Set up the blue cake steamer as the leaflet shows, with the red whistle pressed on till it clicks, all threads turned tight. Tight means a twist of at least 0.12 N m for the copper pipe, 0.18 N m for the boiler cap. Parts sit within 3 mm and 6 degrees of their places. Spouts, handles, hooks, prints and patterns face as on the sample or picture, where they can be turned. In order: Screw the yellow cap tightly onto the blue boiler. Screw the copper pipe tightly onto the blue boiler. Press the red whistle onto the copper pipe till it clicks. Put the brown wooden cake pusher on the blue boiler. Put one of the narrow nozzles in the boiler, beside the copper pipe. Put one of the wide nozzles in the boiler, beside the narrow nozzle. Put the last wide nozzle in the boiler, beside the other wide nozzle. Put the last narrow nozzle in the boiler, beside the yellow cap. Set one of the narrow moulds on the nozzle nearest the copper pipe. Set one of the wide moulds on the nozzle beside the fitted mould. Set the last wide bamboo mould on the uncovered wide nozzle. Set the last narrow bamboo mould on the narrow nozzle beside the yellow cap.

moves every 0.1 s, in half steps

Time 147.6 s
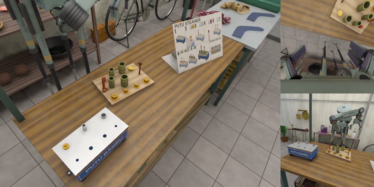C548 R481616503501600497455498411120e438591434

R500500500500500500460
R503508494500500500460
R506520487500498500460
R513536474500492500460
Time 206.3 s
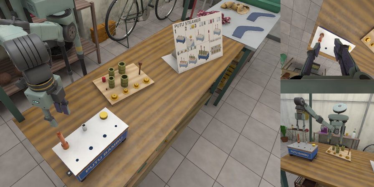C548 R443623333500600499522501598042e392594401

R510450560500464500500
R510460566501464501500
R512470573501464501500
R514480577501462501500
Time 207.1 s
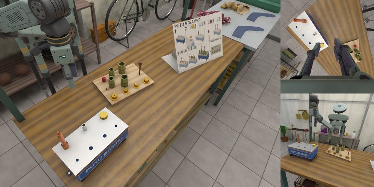C548 R448612365500600499466501594042e378591406

R514512577503464500500e479512500
R515516579503464500500e482512499
R514520577503464500500e484516496
R514522577503464500500e485508502
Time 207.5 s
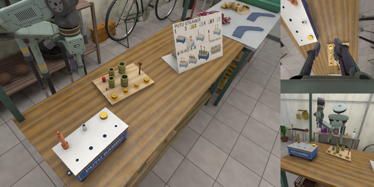C548 R451615382500600499442501581042e373594406

R513524574503464500500e486504503
R513526574501464501500
R515530576501464499500
R513532574501464499500
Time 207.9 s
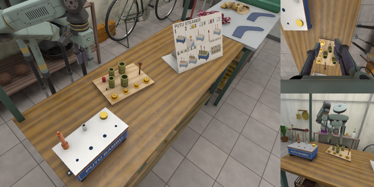C548 R454621399500600499422501562042e371595406

R512534570503464500500
R513538569503464500500
R513540569503464500500
R510544566501464501500
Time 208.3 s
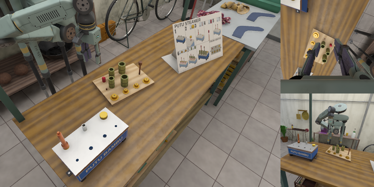C548 R456629414500600499408500539042e372599403

R510550563501464501500e520532478
R511554559501464499500
R511568559501468499500
R510580560501474501500
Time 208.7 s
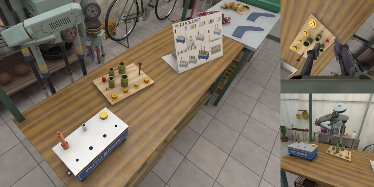C548 R458639426500600499401500516042e377606399

R508588553501484501500
R508594542e518536484
R506590529501498499500
R502586518
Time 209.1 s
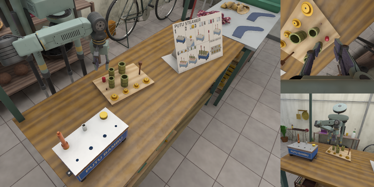C548 R460661437500600500400500506042e381613396

R502568510
R502546504
R500524500
hold
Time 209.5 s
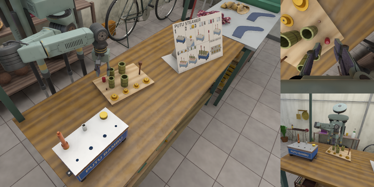C548 R460672438500600500400500506042e382617395

hold
hold
hold
R500516500
R499532501
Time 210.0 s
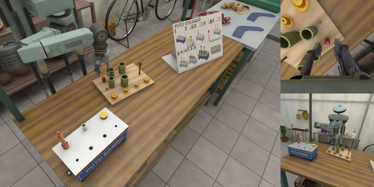C548 R460674438500600500400500506042e381618394

R499540501
R500540500500500500467
R500532500
R500522500e498516496
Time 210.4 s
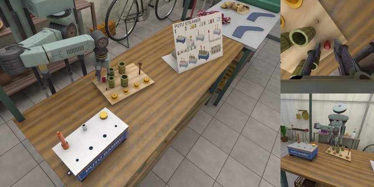C548 R460682439500600500400500506038e382621394

R500510500e500512497
R500504500
hold
hold
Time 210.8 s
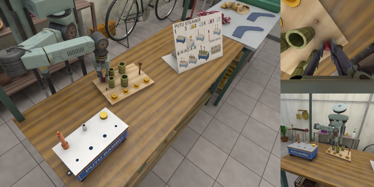C548 R460683439500600500400500506019e382623393

R500490500
R500476500
R499460499
R498448496
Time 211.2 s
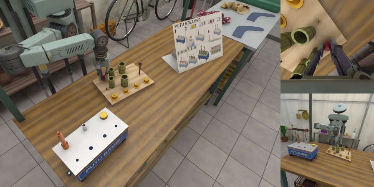C548 R460680439500600500400500506018e381620394

R499428489500496500500
R496414480500492500500
R494406468500490500500e485476511
R492408455500488500500e475464518
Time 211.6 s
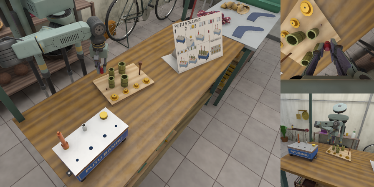C548 R459661434501600500400501501018e378614396

R492414441501486501500e470454524
R490422431499486501500e474468520
R488432421499486501500e474470520
R486442414500486500500e471468523
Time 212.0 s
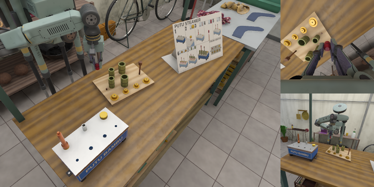C548 R457643420500600500400500490018e372606401

R484450407500488500500
R483458403497488500500e485484513
R484468399497486500500e489478515
R484474402497486500500e497490506
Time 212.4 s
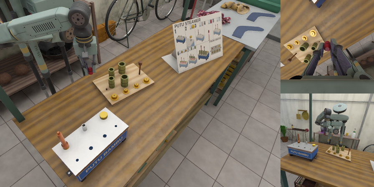C548 R454634399500600501402500480018e368602404

R484476396497486500500
R484482396500486500500e508492500
R484486396500488500500e512480505
R482486397497488500500e518488498
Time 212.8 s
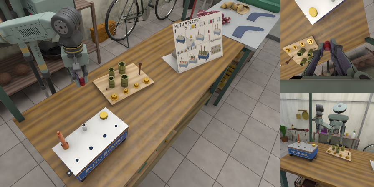C548 R450629377500600502404501471018e370600404

R484488396497486500500
R484488393497486500500
R484488396497486500500
R484488396497488500500
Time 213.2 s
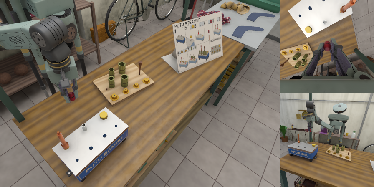C548 R446626354500600501408501460018e378600401

R484490396497488500500
R485494395496488502500
R487502407496492502500
R491510421496496502500
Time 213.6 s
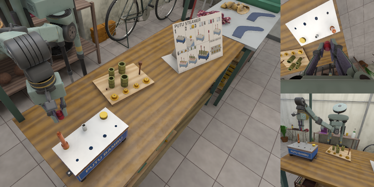C548 R443624335501600501411501454018e393600398

R493520445
R497524470
R498516487
R501506496
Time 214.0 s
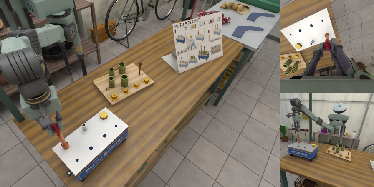C548 R441628324500600500412500453018e399602397

hold
hold
hold
R500504503
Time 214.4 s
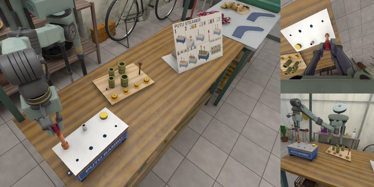C548 R442628324500600500412500453018e400602397

R500510503
R499516501
R500518500
R500518500
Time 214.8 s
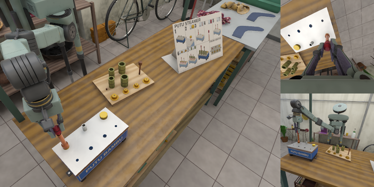C548 R441632325500600500412500453018e397603396

R500518500
R500518500
R500518500
R500522500
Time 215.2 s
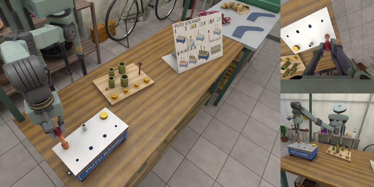C548 R441634325500600499412500453018e395605396

R500530500
hold
R500532500
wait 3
R500522500
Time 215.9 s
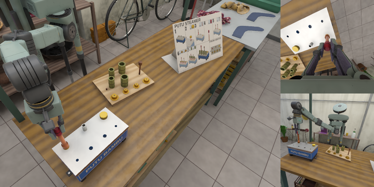C548 R441634325501600498412500453018e395605396

R500514500
R500506500
R499498501
R500496503
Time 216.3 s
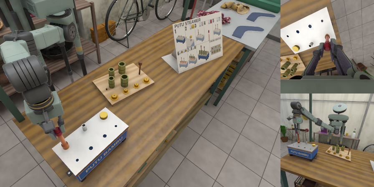C548 R441634325500600499412500453018e395605396

hold
hold
R499496501501500501516
hold
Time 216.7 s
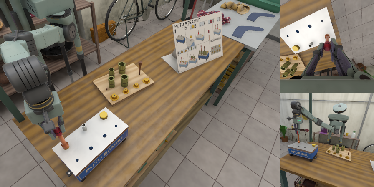C548 R441634325500600500412500453021e395604396

hold
hold
hold
hold
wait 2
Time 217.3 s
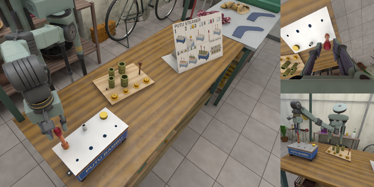C548 R441633325500600500412500453034e396604396

R501484501500500500509
R504466504
R512448519499498499500
R520440537499496499500
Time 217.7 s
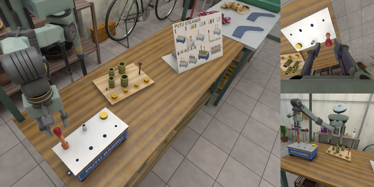C548 R442629326500600500412500453042e398601397

R533450562500494497500
R543470583498490496500
R545494590498488496500
R548506595498488496500
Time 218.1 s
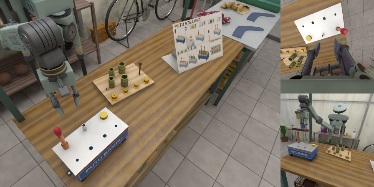C548 R451620343502600498416501446043e390597400

R551516595500488494500
R550522591500488494500
R550526591498486493500
R548526593498486493500e486518495
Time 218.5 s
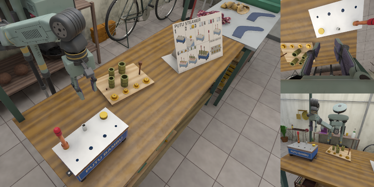C548 R462624363506600495421502439043e383599400

R548526593498488496500
R551528595498488496500
R551526592497488494500
R548526590498488493500
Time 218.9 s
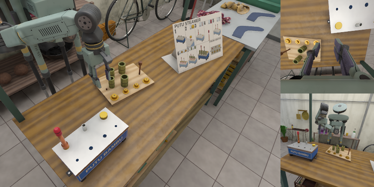C548 R472629383510599493427502432043e383601399

R550526591500486494500
R551526592498486496500
R550526594496488496500
R548526593497488494500
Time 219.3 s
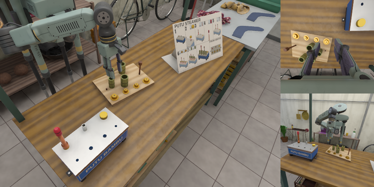C548 R483635403514599491434503425043e388600398

R550526591497488494500
R550526591497488494500e555496496
R548524590496488496500e569514490
R547524588496488496500e580526489
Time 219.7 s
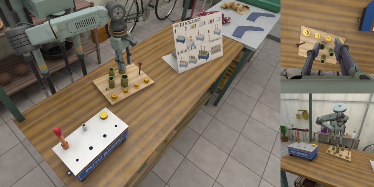C548 R494641424518598489441502419043e401600397

R550526591496486496500
R550526591496486496500
R548528590496490496500e585506510
R548530590498490496500e594526510
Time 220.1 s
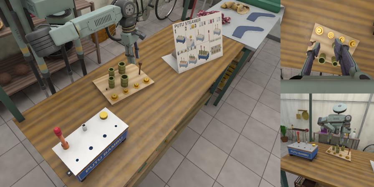C548 R504646443522597487449500414043e419602398

R542536579500492497500e584522514
R534540566499496499500
R522536541
R511528521
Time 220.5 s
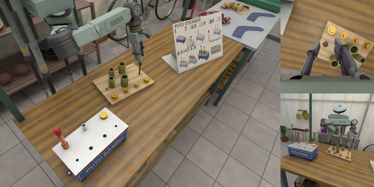C548 R511654457523596487452499412043e434604402

R505516507
hold
R499500499
hold
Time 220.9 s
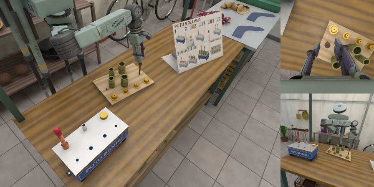C548 R512657458523596487452500412043e435605402

hold
hold
R500514500
R500530500
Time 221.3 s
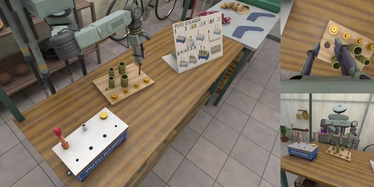C548 R512659458523596487452500412043e435605402

R500540500
R500540500500500500472
R500530500
R499520501
